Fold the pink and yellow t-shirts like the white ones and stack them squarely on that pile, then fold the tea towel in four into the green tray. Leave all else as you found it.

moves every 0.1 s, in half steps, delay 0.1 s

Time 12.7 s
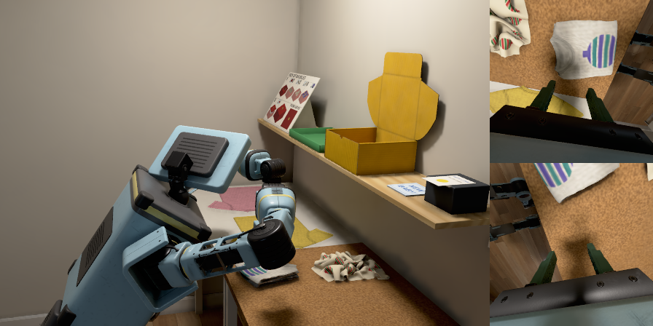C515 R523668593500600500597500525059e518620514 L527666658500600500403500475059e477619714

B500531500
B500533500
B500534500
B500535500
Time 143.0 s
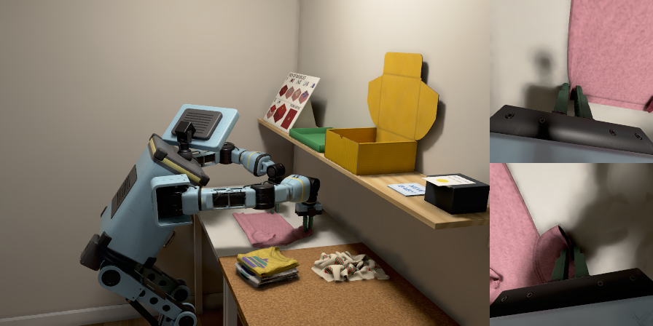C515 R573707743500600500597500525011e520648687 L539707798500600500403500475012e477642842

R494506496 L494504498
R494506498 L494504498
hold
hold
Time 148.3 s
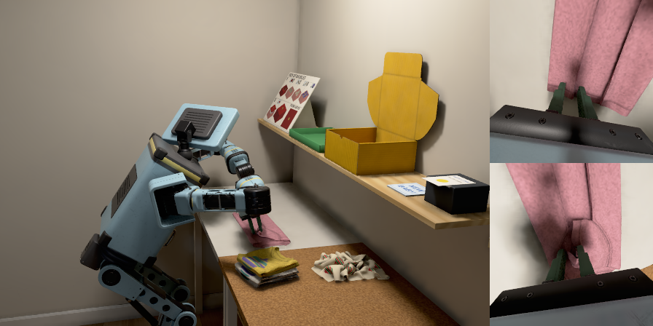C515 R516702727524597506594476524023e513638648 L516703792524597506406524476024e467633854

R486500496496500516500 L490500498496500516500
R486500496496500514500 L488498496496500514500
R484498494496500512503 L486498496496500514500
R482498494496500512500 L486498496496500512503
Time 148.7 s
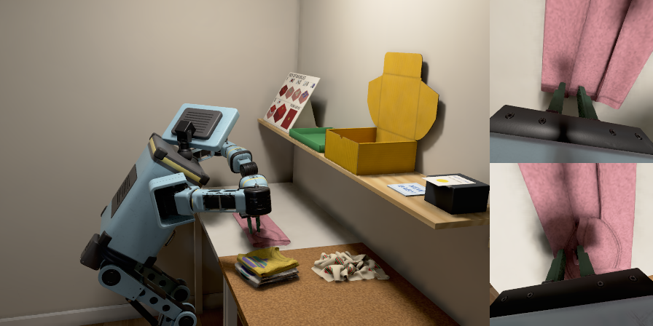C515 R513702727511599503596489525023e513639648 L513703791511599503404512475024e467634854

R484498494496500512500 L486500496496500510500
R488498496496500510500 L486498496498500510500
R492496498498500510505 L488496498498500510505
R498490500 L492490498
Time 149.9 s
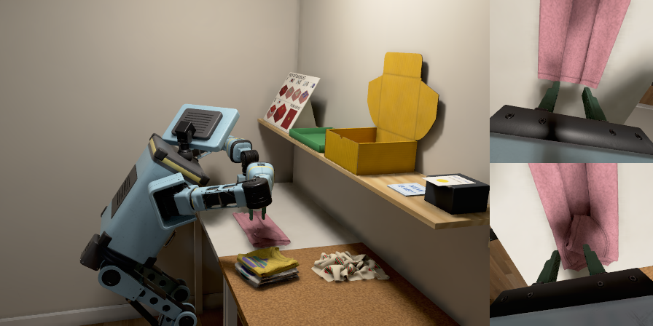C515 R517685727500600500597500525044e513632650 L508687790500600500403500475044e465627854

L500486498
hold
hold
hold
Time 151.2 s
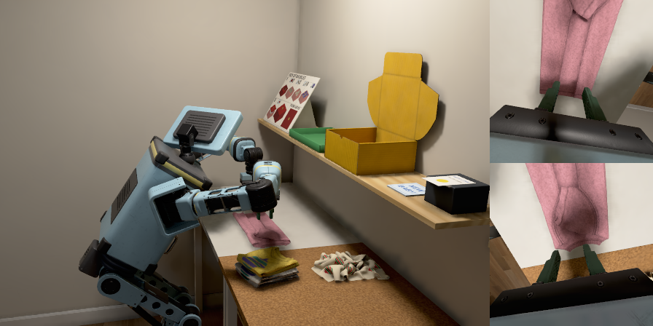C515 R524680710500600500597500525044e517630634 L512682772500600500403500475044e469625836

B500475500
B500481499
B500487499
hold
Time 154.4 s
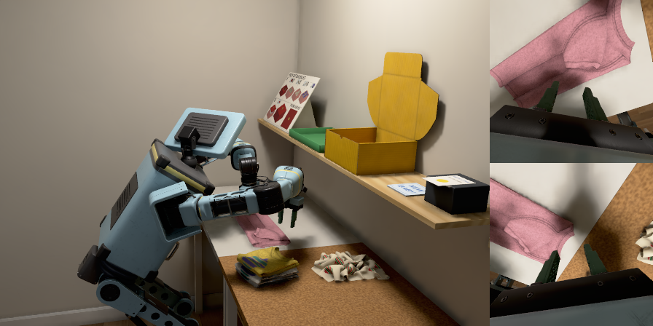C515 R545684705493600502583507444047e523630631 L510683738509599506457509410047e482622808

R504504502500514502500 L502504484500486498500e516526488
R506508506500526502500 L502506468500472496500
R506510504498532502500 L501506460502468496500
R506510504498532502500 L503506458500468496500
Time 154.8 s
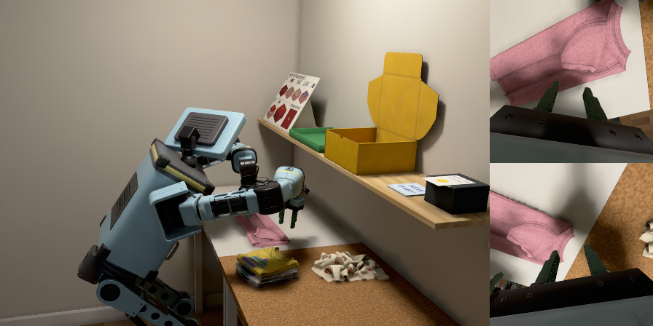C515 R546685705492600503574508434047e523631631 L511684733510599507471510405047e485628805

R504512506500530502500 L503510456498472496500
R502514506498528502500 L505512454498474496500
R502514504498526502500 L505514452498476496500
R502514506498524502500 L507516452498478496500
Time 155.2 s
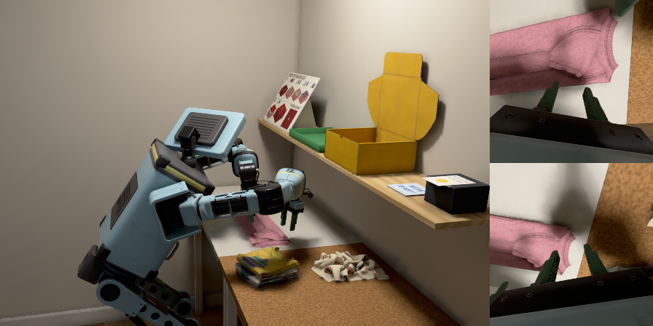C515 R547688706491600503557508419047e523632632 L511686723511599509492510401047e489627795

R502516506498524502500 L507518452498478496500
R500516506498522500500 L509520452500478496500
R500516504500520500500 L509520454500480496500e509502452
R498516504500520502500 L509518456498482496500e507502454
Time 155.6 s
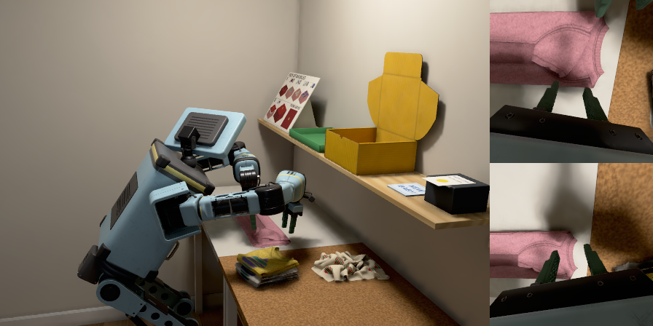C515 R547691708491600504542507410047e524633634 L513691713512599510509509401047e492629784

R500516504498520502500 L509516458498484496500
R500514504498518500500 L507518460498484498500
R498512504500514500500 L508516464498486498500
R498510504500512502500 L508512470498488498500
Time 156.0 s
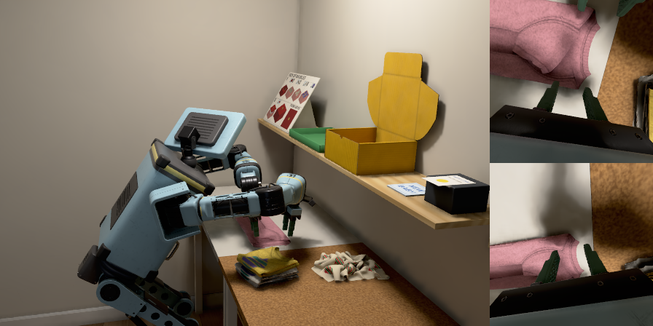C515 R547695708490599504529507405047e524634634 L514694704513599510521508403047e493630774

R500506502 L504508482
R500502500500502500500
hold
R500500500
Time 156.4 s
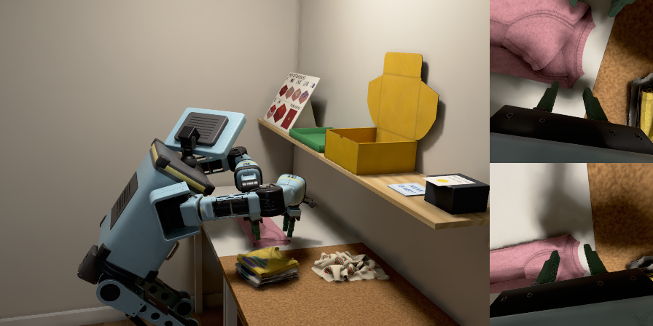C515 R547696709490599505525507403047e524635634 L515696700513599510525507403047e494632770

R500502500
R500508502 L500506500
R500514502 L500514500
R502518502 L500520502
R502522502 L500522502
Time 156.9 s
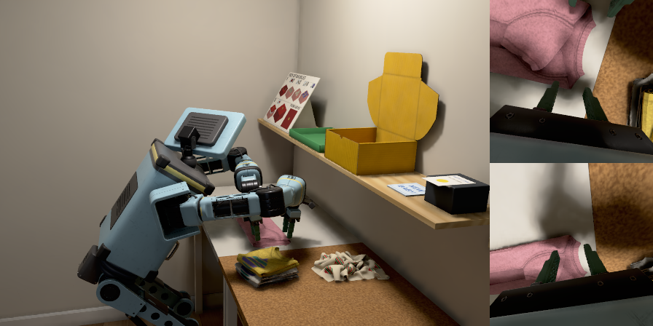C515 R547697709490599505525507403047e524635635 L515697700513599510525507403047e494632770

R500524502 L502524502
R500526502 L502526500
R500524502 L500524500
R500524502 L500524500e500502498
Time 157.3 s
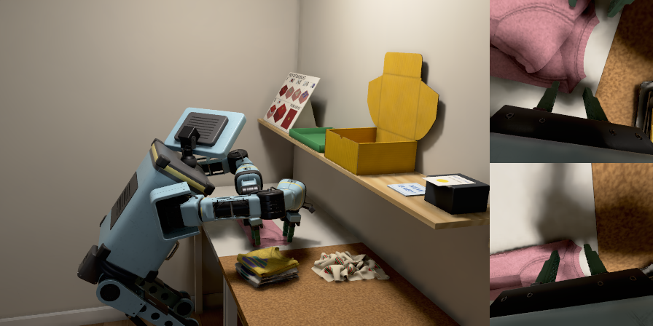C515 R547702709490599505525507403047e525638635 L516702701513599510525507403047e495635770

R502520504e502500508 L500520500e502502496
R500516502e500498504 L500514500
Re500502500 L500508502
R500504500
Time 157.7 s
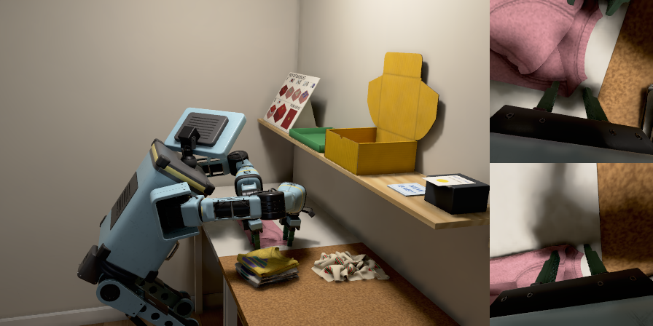C515 R548707710490599505525507403047e525639636 L516706701513599510525507403047e495637769

hold
R500504500
R500504500498500500495 L500502500500500500497
R500504502 L500502502
R500504504500500500490 L500502504500500500492
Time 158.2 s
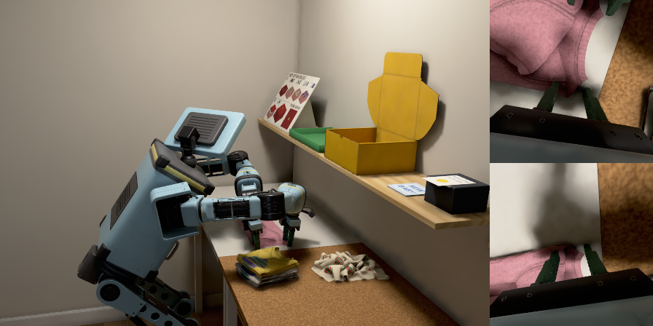C515 R548707710490599505525507403046e525639636 L515707701513599510525507403046e495637769

R498504504 L500502506
R498504502500500500496 L500502506500500500495
R498504504 L498502506
R498504506498500500494 L498504506500500500493
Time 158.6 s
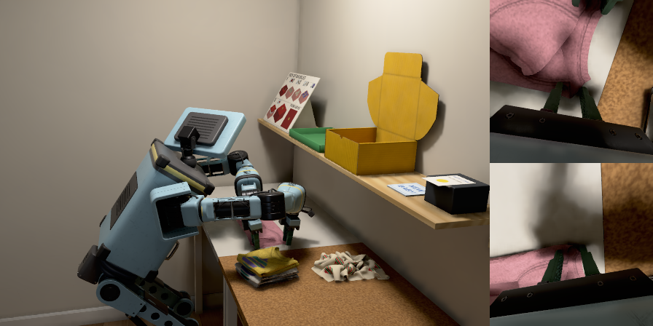C515 R547707711490599505525508403032e525639637 L515707702513599511525507403033e495636770

R498504506 L500504506
R500504504498500502496 L500504506500500500496
R498504506 L500504508
R498504506500500500494 L500504508500500500494
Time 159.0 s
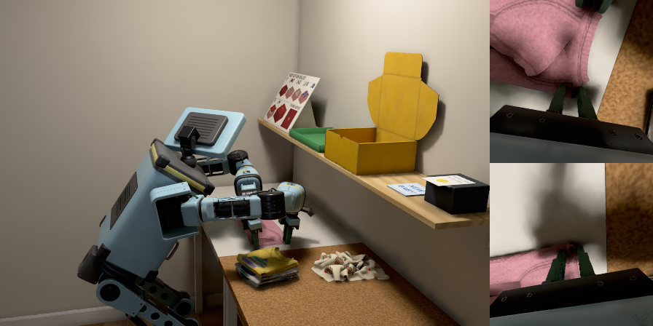C515 R547707712490599505525507403022e526639638 L515707703513599511525507403022e495636771

R498504506 L498504506
R500506504500502500495 L498504506500500500495
R500506506 L498504506
R500506504498500500494 L498504506498500500494
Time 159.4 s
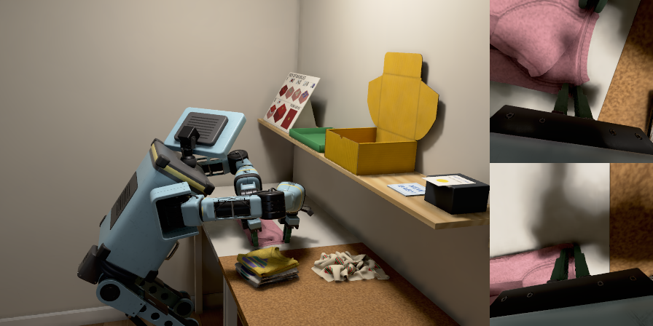C515 R547707714490599505525507403012e526640639 L515707704513598511525507403012e495636773

R498506506498500500494 L498504508500500500494
R498506506 L498506508
L500504506
hold
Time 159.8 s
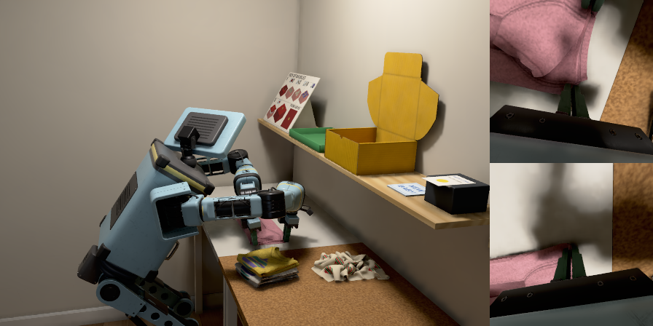C515 R546706715490599504524507403005e526639640 L514707705514598511525507403005e495636774

hold
hold
R498496502 L498494504
R498484504 L498484506498500500500
R498474506498498500500 L498474508
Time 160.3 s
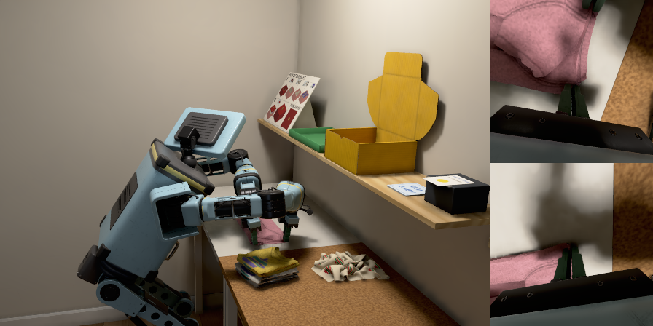C515 R546706715490599504524507403005e526639641 L514706706514598511525507403004e495636774

R498468508 L498466510498498500500
R498462510498500500500 L498462510498500500500
R498460510 L496462514498500500500
R496460514498500498500 L494462518498500500500
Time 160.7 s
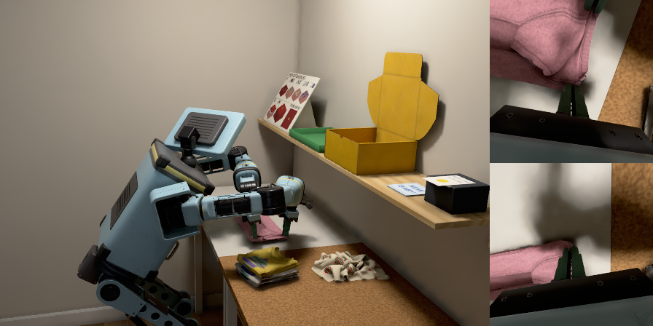C515 R546699717490599503525505403004e526636642 L514699708514599509525505403004e494632778

R494460520496500498500 L494460520496500498500
R494460526496500500500 L494458524e488476530
R494460528496500500500 L492462526498500500500e486474532
R492464528496500498500 L492466528496500500500
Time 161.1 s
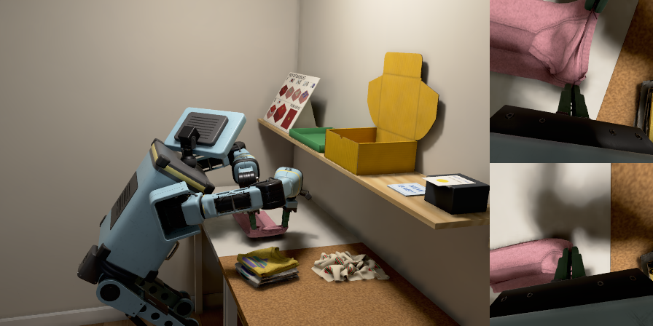C515 R545690721491600501525503403004e525632647 L513690713515599507525503403004e492628784

R490470530496500498500 L492468528496500500500
R492474530496500498500 L492472530496500500500
R492476530496500500500 L492476532496500498500
R492480530496500500500 L490480532
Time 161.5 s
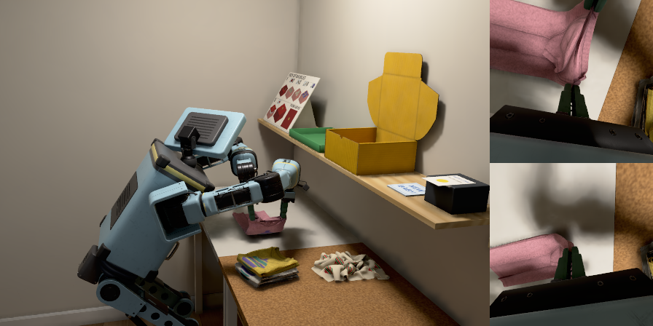C515 R543683727492600498525500403004e524628655 L511683719515599504525500403004e489624792

R492482532496500498500 L490484530498500500500
R492486528 L492486526496500500500
R492490522 L494490522
R496494512498500500500 L496494512
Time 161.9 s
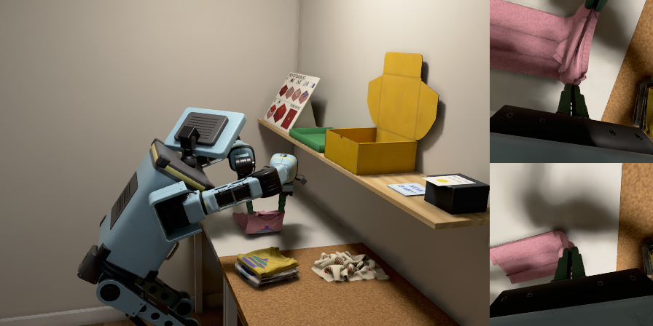C515 R541679734492600495525497403004e522626663 L509679725516599501525497403004e486623800

hold
L500500500
hold
hold
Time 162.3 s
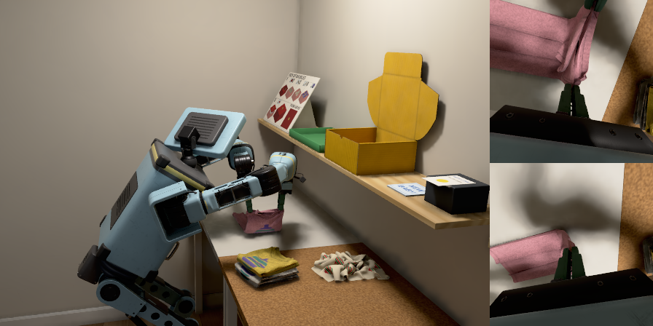C515 R541679735492600494525496403004e522626665 L509679727516599501525497403004e485623802

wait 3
B500504500
B500510500
B500516500
B500522500
